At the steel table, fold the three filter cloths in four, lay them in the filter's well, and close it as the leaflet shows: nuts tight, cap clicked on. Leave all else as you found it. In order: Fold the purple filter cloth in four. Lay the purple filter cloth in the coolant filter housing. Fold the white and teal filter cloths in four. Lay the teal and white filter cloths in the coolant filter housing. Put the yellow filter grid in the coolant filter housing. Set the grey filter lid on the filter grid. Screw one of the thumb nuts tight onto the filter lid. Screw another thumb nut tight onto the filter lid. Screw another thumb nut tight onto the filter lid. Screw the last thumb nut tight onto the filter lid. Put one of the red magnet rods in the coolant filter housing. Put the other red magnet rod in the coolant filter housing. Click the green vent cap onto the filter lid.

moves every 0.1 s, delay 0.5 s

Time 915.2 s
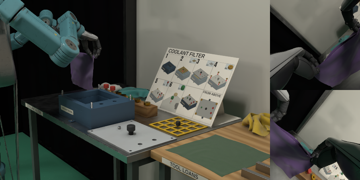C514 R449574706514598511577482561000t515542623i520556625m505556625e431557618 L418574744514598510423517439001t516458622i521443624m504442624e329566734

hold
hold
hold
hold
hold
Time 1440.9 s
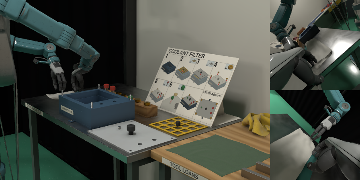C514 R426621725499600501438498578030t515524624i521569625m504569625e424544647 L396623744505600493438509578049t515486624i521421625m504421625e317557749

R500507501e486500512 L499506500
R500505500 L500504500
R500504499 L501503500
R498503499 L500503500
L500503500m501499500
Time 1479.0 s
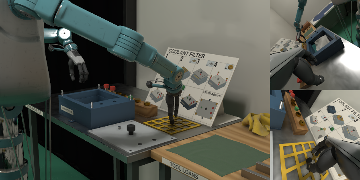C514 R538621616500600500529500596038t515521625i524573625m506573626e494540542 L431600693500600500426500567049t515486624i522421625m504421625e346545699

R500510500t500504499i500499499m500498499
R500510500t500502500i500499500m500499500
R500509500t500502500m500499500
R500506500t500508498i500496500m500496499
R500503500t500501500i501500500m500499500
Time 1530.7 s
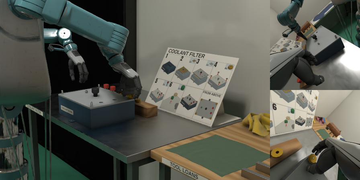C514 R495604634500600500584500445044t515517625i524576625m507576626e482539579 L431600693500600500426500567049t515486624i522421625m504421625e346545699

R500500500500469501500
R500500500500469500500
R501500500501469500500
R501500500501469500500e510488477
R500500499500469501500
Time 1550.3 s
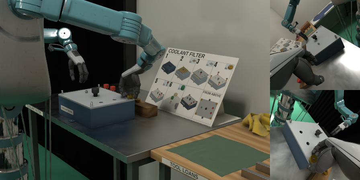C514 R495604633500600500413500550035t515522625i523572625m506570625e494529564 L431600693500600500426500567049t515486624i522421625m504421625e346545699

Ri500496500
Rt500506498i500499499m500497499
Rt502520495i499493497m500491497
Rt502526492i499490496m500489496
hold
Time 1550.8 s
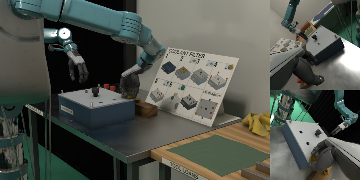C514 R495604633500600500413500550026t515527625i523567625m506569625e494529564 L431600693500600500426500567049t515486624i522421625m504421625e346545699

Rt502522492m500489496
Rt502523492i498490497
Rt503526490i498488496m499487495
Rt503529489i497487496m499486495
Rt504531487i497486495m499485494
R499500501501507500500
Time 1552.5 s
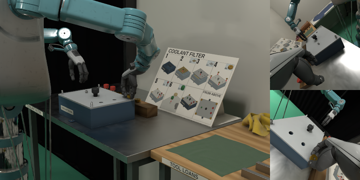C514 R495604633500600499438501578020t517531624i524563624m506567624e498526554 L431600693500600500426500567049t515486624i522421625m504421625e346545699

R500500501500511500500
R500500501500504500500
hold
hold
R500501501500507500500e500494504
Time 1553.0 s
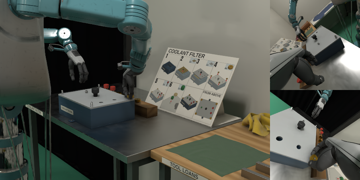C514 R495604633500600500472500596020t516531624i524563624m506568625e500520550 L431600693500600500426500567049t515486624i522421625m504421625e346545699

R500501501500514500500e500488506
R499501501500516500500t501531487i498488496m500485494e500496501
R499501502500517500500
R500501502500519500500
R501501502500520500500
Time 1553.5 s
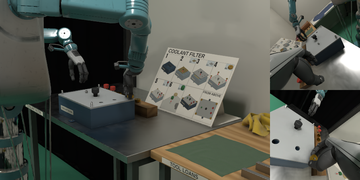C514 R495604633500600500480500598019t516531624i524563624m506568624e500516551 L431600693500600500426500567049t515486624i522421625m504421625e346545699

R501501501500520500500
R501501501500520500500
R501501501500519500500
R501501501500519499500
R502501501500519499500
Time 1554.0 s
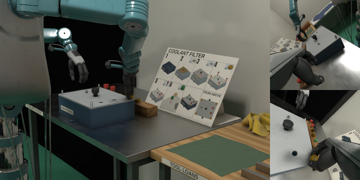C514 R494604634500600500508500600019t514531624i524562624m506568625e500517549 L431600693500600500426500567049t515486624i522421625m504421625e346545698

R502500501500519500500
R502500501500514500500
hold
hold
R502501500500509500500
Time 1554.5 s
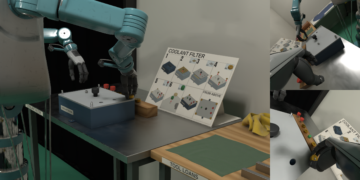C514 R494604634500600500545500589019t514531624i524562624m506568625e499527547 L431600693500600500426500567049t515486624i522421625m504421625e346545698

R502501501500516500500e498505509
R502501501499519500500
R502501500499519499500t504531486i498490497m500484493
R502501500499519499500
R502501500499519500500
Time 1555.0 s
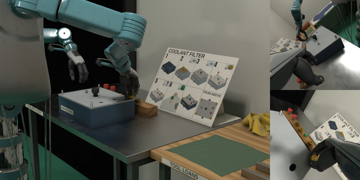C514 R494604634500600500558500582019t514531624i524562624m506568625e498530548 L431600693500600500426500567049t515486624i522421625m504421625e346545698

R502501500500520500500
R502501500500520500500
R502501500499519500500e494504515
R502501500499519500500
R502501500499519500500
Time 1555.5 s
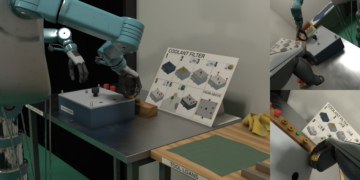C514 R494604635500600500583500556019t514531624i524562625m506568625e496534553 L431600693500600500426500567049t515486624i522421625m504421625e346545699

R502501499499518500500
R502500499499511500500
hold
R501501499500501500500
hold
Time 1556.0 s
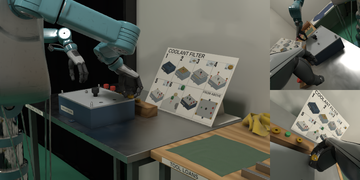C514 R495604635500600501597500524019t514532623i524563625m506569625e492537560 L431600693500600500426500567049t515486624i522421625m504421625e346545699

hold
R501501499499507500500
R502501500499513500500
R502501500500516500500
R501500499500517500500
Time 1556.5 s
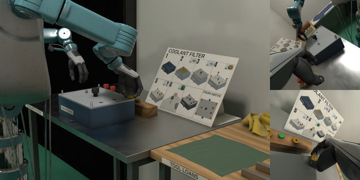C514 R495604635500600500599500511019t515532623i524563625m506569625e490539564 L431600693500600500426500567049t515486624i522421625m504421625e346545699

R501501499500517500500e493502513
R501501500500516500500
R501500499500516500500
R501501499500516500500
R501501499499516500500
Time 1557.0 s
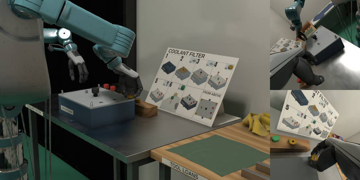C514 R495604636500600500600500495019t515532623i524563625m506569625e488541567 L431600693500600500426500567049t515486624i522421625m504421625e346545699

R501500499499517500500
R501500499500517500500
R500501499500515500500
R500501499500509500500
hold
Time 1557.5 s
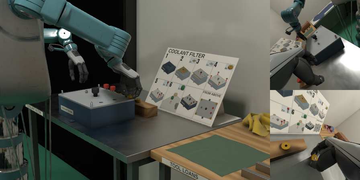C514 R495604636500600500593500463019t515532623i524563625m506569625e483542574 L431600693500600500426500567049t515486624i522421625m504421625e346545699

hold
R500500499500507500500
R501500498500514500500
R501501498500516501500
R500501499500516500500
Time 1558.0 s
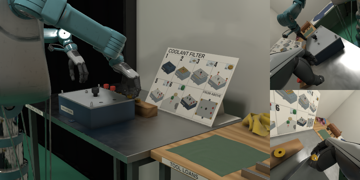C514 R496604636500600500581500442019t515532623i524563625m506569625e479543579 L431600693500600500426500567049t515486624i522421625m504421625e346545699

R500500499500516500500
R500500499500516500500
R500501499500517500500e494494512
R500501498500517500500
R500500498500516501500e494490512
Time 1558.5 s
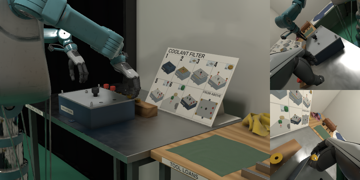C514 R496604636500600500569500427019t515532623i524563625m506568625e476544582 L431600694500600500426500567049t515486624i522421625m504421625e346545699

R500500499500516501500
R500501499500516500500e491488515
R500500499500515500500
R499500499500510500500
hold
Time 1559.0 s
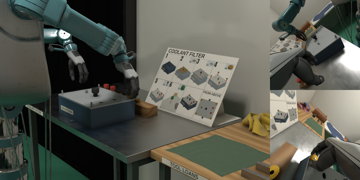C514 R496604635500600500543500410019t516532623i524563625m506568624e472542589 L431600693500600500426500567049t515486624i522421625m504421625e346545699

hold
Rt501523491i499491497m500487495
Rt500508498i500497499m500495499
Rt500499500i500501500m500501500
Ri499501500
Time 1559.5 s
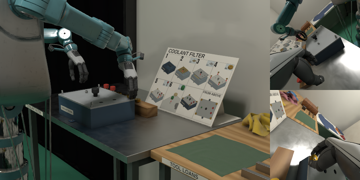C514 R497604635500600500521500402019t516532623i524563625m506568624e467536596 L431600694500600500426500567049t515486624i522421625m504421625e346545699

Rt499499500i499502500m500502500
Rt499499500i499502500m500503500
Rt499494500i500506500m500506500
Rt499487500i500511500m500509500
Ri500511500m500506500
R501500501t500493500i500506500m500502500
Rt500499500i500501500m500498500
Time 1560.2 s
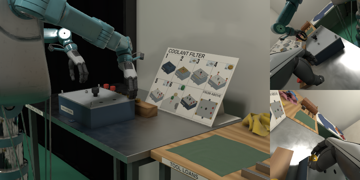C514 R497604635500600500521500402025t516528624i524566625m506570625e467536595 L431600693500600500426500567049t515486624i522421625m504421625e346545699

hold
hold
hold
hold
hold
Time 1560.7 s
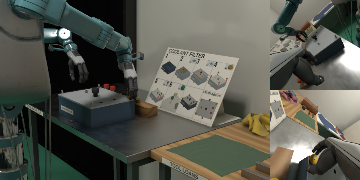C514 R496605635500600500521500402046t515516624i524577625m506578625e467536596 L431600693500600500426500567049t515486624i522421625m504421625e346545699

R499500499e502506495
R497499497500499500500e506507491
R498499497500490500500e514506485
R499500499500477500500
R499501499500470500500
R499500500500469500500
R500500500500469500500
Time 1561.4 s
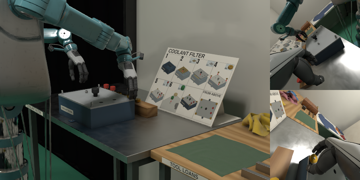C514 R496604635500600500521500402044t515517624i524576625m506576625e467537595 L431600693500600500426500567049t515486624i522421625m504421625e346545699

R500500500500469500500
R500500500500469501500e518495480
R500500500500468501500
R500500500500468500500
R501500500500469500500
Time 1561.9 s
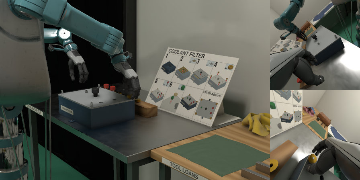C514 R496604634501600500562500421044t515517624i524576625m506576625e476541585 L431600693500600500426500567049t515486624i522421625m504421625e346545699

R501500500500469500500e515490479
R500500500500469500500
R500500500500469500500
R500500499500469501500
R500499500500469501500e513488477
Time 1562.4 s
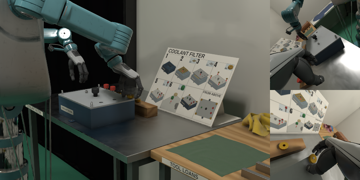C514 R495604634500600500593500464044t515517624i524576625m506576625e485539574 L431600693500600500426500567049t515486624i522421625m504421625e346545699

R500500500500469500500
R500500500500469500500
R500500500501469501500e508487479
R501500500501469501500
R501500500500469500500
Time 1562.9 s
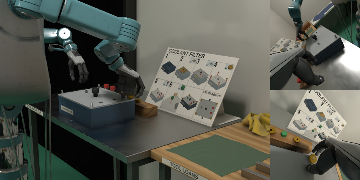C514 R496604634500600500596500527044t515517624i524576625m506576625e493534562 L431600693500600500426500567049t515486624i522421625m504421625e346545699

R500500500500469500500
R500499500500469501500e506481493
R500500499500468501500
R500500500500468501500
R500500501500474500500
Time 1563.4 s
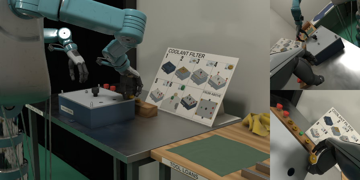C514 R496604634500600500570500571044t515517624i524576625m506576625e498527552 L431600693500600500426500567049t515486624i522421625m504421625e346545699

R500499501500482500500e500481513
R500500500500485500500e499485512
R501500499500486500500e499488511
R501500500500486500500
R500500501500484500500
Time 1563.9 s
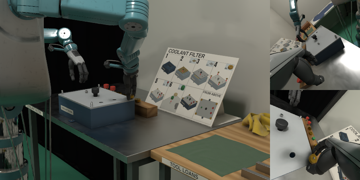C514 R496604634500600500514500599044t515517624i524576625m506576625e500518550 L431600693500600500426500567049t515486624i522421625m504421625e346545699

R499500501500481500500
R500500499500478500500
R500500499500474500500
R499500500500470500500
R499500500500468500500
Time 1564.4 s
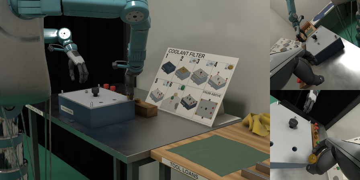C514 R496604634501600500486500599044t515517624i524576625m506576625e500511555 L431600693500600500426500567049t515486624i522421625m504421625e346545699

R500500500500468500500
R500501500500468500500
R500500500500471500500
R499500498500483500500e494499518
R500500497
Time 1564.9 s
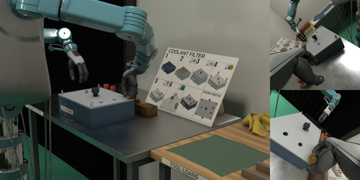C514 R496604634500600500443500582044t515517624i524576625m506576625e499525552 L431600693500600500426500567049t515486624i522421625m504421625e346545699

R500500497500499499500
R500501499
hold
Rt500503500i500497500m500498500
Rt500505500i500496500m500496500
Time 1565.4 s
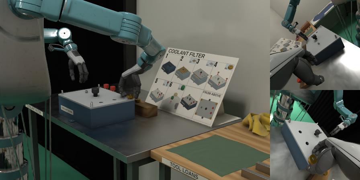C514 R495604634499600500413499550044t515517624i524576625m506576625e494530564 L431600694500600500426500567049t515486624i522421625m504421625e346545699

Ri500495500
Rt500504500i500496500m500496500
Rt500504500i500496500m500496500
Ri500496500m500496500
Rt500504500i500496500m500496500
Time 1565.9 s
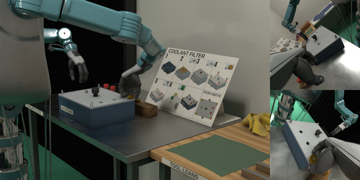C514 R496604633500600500413500549042t515519624i524575625m506575625e494529564 L431600693500600500426500567049t515486624i522421625m504421625e346545699

Rt500504500i500496500m501496500
Ri500496500m501499500
Rt499501500i500496500m500501500
Rt499499500i500496500
Rt500508498i499497499m500496499
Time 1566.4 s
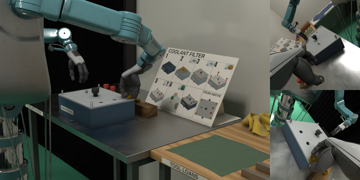C514 R496604633500600500413500550029t516524624i524568625m506569625e494529564 L431600693500600500426500567049t515486624i522421625m504421625e346545698

Rt502520494i499492497m500490497
hold
Rt502521493i499491497m499490496
Rt502522493i498490497m499489496
Rt502523493i498489497m499488496
Rt503523492
Rt503524492
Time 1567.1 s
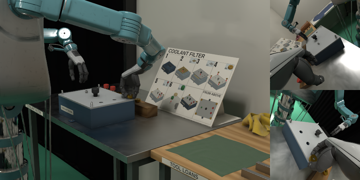C514 R495604633500600500413500550023t515528624i524564625m507567625e494529564 L431600693500600500426500567049t515486624i522421625m504421625e346545699

R500500500500502500500t503525491i498488496m500488495
R499500500500509500500
R499500500500515500500t503526490m500487495
R499500500500518500500t503527490i498487496
R498500500500519500500
R498500500500519500500t504528489i498487495
R499500500500519500500m500486494
R499500500500519500500t505531487i497486495m500485494e505490488
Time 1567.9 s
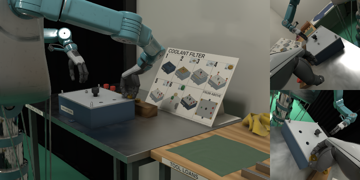C514 R496604633500600500415500552021t515529624i524564625m506566625e495529562 L431600693500600500426500567049t515486624i522421625m504421625e346545698

R499500500500519500500
R501500501500519500500
R501500501500519500500t501522492i498492497m499488495
R501500501500519500500t500520493i499492497m499489496e504481500
R501500500500517500500t500523491i499491496m499487495
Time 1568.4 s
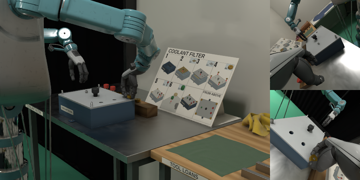C514 R495604633501600500439501579021t515529624i524562625m506566625e498527553 L431600693500600500426500567049t515486624i522421625m504421625e346545698

R501499500500510500500t499522492i499491497m500488496
Rt500525491i498490497m500486495
Rt500528489i498488496m500485494
Rt500529488m500484493
R501500500500502500500i498487495
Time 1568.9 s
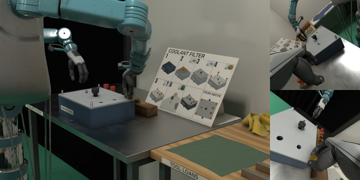C514 R495604634501600500470500595019t518530624i523562624m506566625e500520550 L431600693500600500426500567049t515486624i522421625m504421625e346545699

R501500501500508500500e500491504
R500500501500514500500e500489506
R499500501499517501500
R499500501500518501500t500527489i497490496
R500500501500519500500t499520493i498494498m499488495
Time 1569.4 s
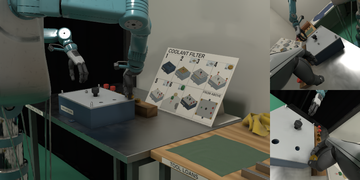C514 R495604634500600500479500598019t518531624i524562624m506567625e500516551 L431600693500600500426500567049t515486624i522421625m504421625e346545699

R501500501500519500500t500521492i498493498m499487495
R501500501500519500500t501520493i499494498m499487495
R501500501500519499500i499493498
R501500501500520499500
R501500500500519500500
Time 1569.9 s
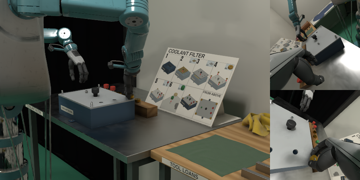C514 R494604634500600500502500600018t516530624i524561624m507567625e501515551 L431600693500600500426500567049t515486624i522421625m504421625e346545699

R501499500500519500500
R501499500500518500500t501521493
R501500500500512500500t501525491i498490497m500485494
Rt501528489i498489496m500483493
Rt502529488i498488496
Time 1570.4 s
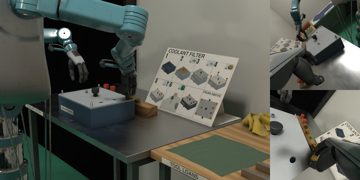C514 R494604634500600500537500593019t515530624i524561624m506567625e499526547 L431600693500600500426500567049t515486624i522421625m504421625e346545699

hold
R501499499500500500500
R501500500500507500500
R501500501500514500500
R501499501500518500500
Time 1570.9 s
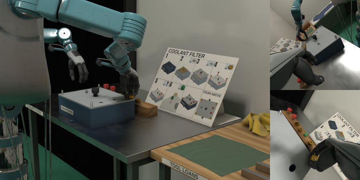C514 R494604635500600500559500581019t516530624i524561625m506567625e498530548 L431600693500600500426500567049t515486624i522421625m504421625e346545699

R501500500500518500500
R501500500500518500500t501527489i498490496m499484493e497504513
R501500500499519500500t501521492i498493497m499486494
R501500500499519500500t501521493i499494498m499487495
R501500500500519500500t501520493
R500500500500518500500t501522493i499493498
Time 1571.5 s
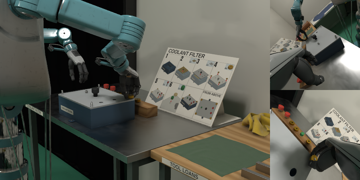C514 R494604635500600500572500569019t516530624i524561625m507567625e496533550 L431600693500600500426500567049t515486624i522421625m504421625e346545699

R500500500500518500500t500520493
R500500500500519500500
R500500500499518500500
R500500499499512500500
Re499498504
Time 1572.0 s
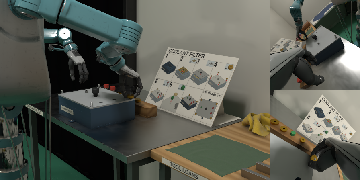C514 R495604635500600500591500541019t516530624i524561625m506567625e494536557 L431600693500600500426500567049t515486624i522421625m504421625e346545699

Rt501523492i498492497m500485494
Rt502526490i498490496m500484493
R499500499500500500500t502529488i498488496m500482493
R500500500500505500500i498489496m499482492
R501500500500512500500
